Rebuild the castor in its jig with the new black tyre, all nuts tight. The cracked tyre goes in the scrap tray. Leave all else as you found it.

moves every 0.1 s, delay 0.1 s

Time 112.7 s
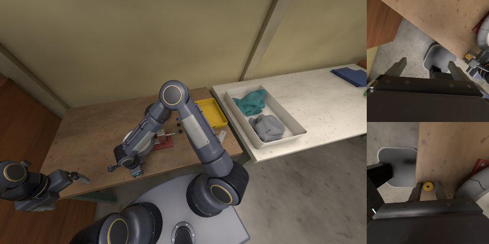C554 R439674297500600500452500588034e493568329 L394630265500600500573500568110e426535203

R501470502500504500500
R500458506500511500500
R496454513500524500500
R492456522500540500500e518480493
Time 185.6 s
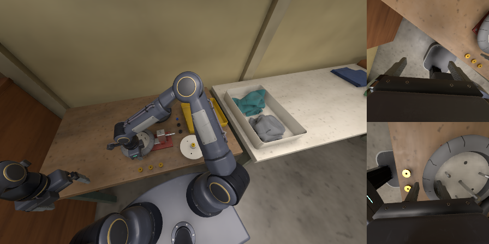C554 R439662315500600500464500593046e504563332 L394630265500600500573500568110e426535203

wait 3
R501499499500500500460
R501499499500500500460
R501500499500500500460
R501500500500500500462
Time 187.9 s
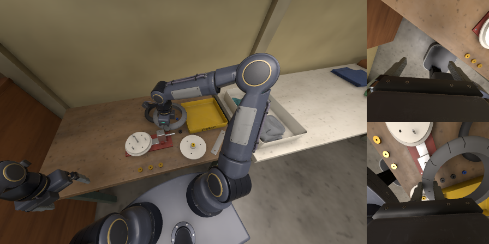C554 R483636347499600499513501599026e550545322 L394630265500600500573500568110e425535203

R553512538501517499500
R552513538501517499500
R553514538501517500500
R552515537501517500500e518508503
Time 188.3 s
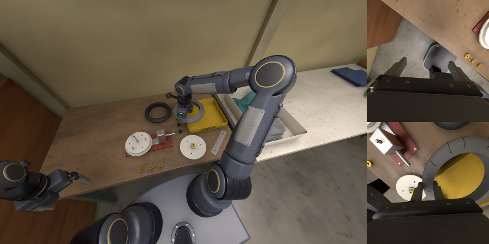C554 R505642364499600499537501593026e558546320 L394630265500600500573500568110e425535203

R547518533502515499500e515511507
R536521526502511499500
R524522517501508499500
R510518507
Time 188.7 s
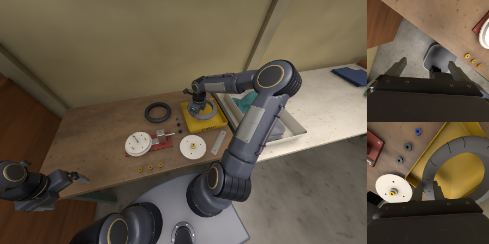C554 R520650375499600499552501585026e563550323 L394630265500600500573500568110e425535203

R502511502
hold
hold
hold
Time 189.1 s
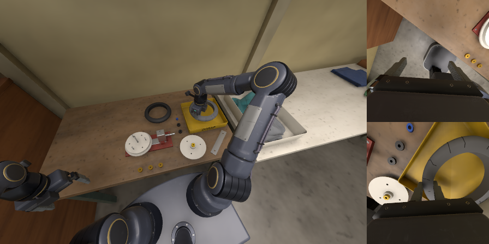C554 R522655376500600499554501584026e563553326 L394630265500600500573500568110e425535203

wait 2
R500499499
R500500499
R499505499502500499500
R498511500
R498517500
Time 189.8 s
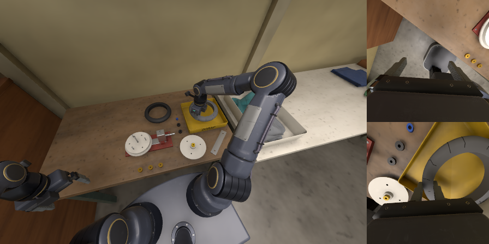C554 R521656376500600500554500584026e563553326 L394630265500600500573500568110e425535203

R500520500
R501520499
R501518500
R500515499
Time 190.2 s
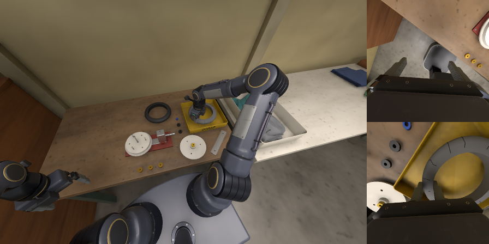C554 R521665376500600500554500584026e562557331 L394630265500600500573500568110e425535203

R500510499
R500505499
R501502500
hold
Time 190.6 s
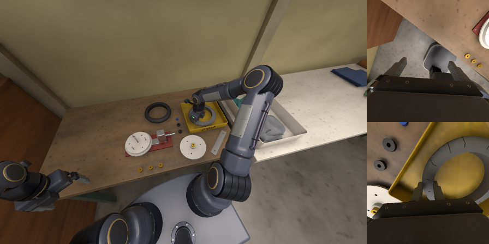C554 R521670376500600500554500584026e561559333 L394630265500600500573500568110e425535203

hold
R501501500500500500520
hold
hold
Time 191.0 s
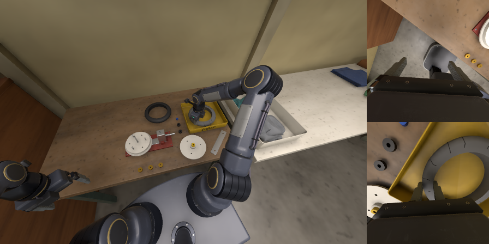C554 R521670376500600499554501584026e561559333 L394630265500600500573500568110e425535203

hold
R500500499
hold
R500493498
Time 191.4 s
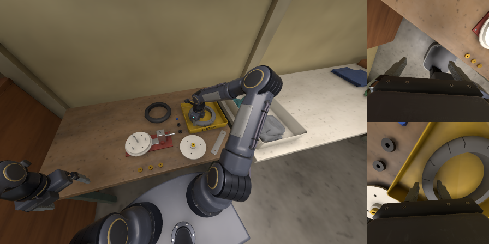C554 R521670376500600500554500584046e561559333 L394630265500600500573500568110e425535203

R500481499
R496473499
R488472500500499500500
R474476501500497500500
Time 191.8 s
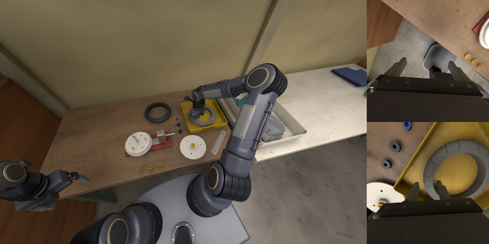C554 R520662376500600500554500584046e561556330 L394630265500600500573500568110e425535203

R457482502500494500500
R444489502500493500500
R437494503500493500500e468513520
R438497503500493500500e466516520
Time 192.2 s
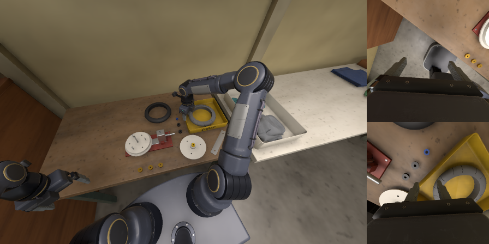C554 R497656378500600500545500589046e550557335 L394630265500600500573500568110e425535203

R438498503500492500500e461517519
R437497503501492500500e457518516
R438498503501493501500
R436499503500492501500
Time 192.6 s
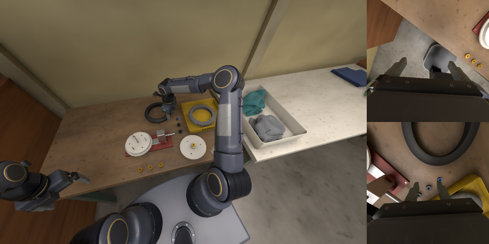C554 R470655379500600500535500594046e532565342 L394630264500600500573500568110e426535203

R440502503500493500500
R448508502501494500500
R461516501501495501500
R477519501
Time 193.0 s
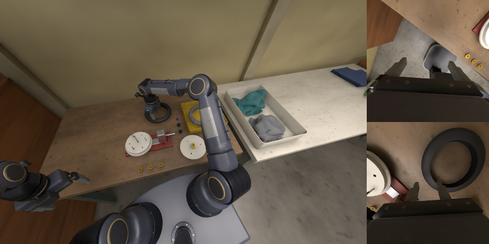C554 R448658380500600500526500597046e514575344 L394630265500600500573500568110e426535203

R492517501500499500500
R499511500
hold
hold
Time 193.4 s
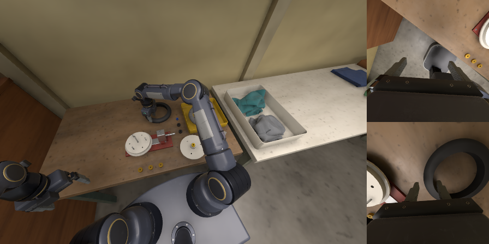C554 R446664380501600500525500597046e510579345 L394630264500600500573500568110e426535203

hold
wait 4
R501505500
R501511500
R501514500
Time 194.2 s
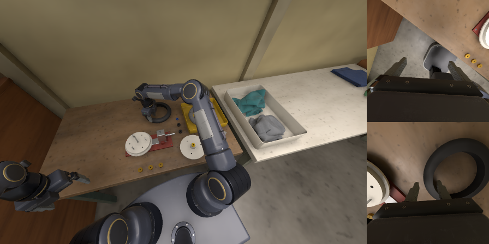C554 R446665381500600500525500597046e510580345 L394630264500600500573500568110e426535203

R501512499
R501510499
R501506500
R501503500
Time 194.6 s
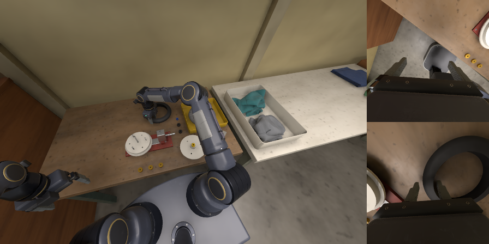C554 R446670381500600500525500597046e510582346 L394630264500600500573500568110e426535203

hold
hold
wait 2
R501499499500500501460
R501499499500500501460
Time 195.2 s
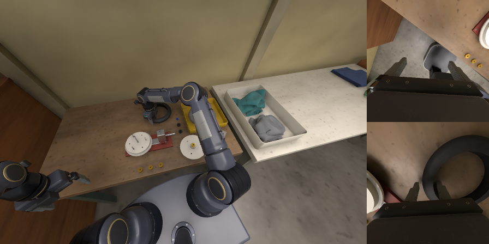C554 R446671381500600500525500597046e510582346 L394630264500600500573500568110e426535203

R501499500500500500460
hold
hold
R501499499501500500469
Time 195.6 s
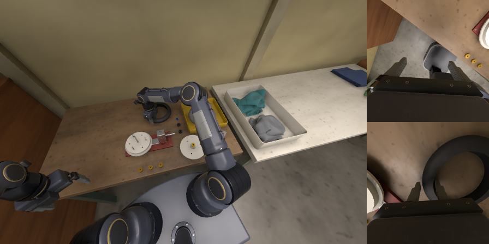C554 R446671381500600500525500597031e510582346 L394630264500600500573500568110e426535203

hold
hold
R501497500
R501492500
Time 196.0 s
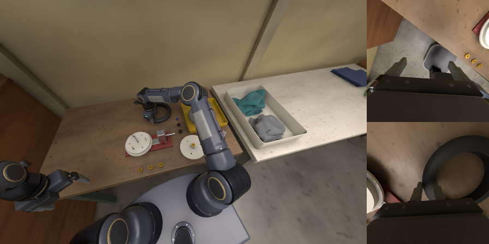C554 R446671381500600500525500597028e510582346 L394630264500600500573500568110e426535203

R501480497500499500500
R500465492500498500500e507483495
R498455481501495500500
R497452467501491500500
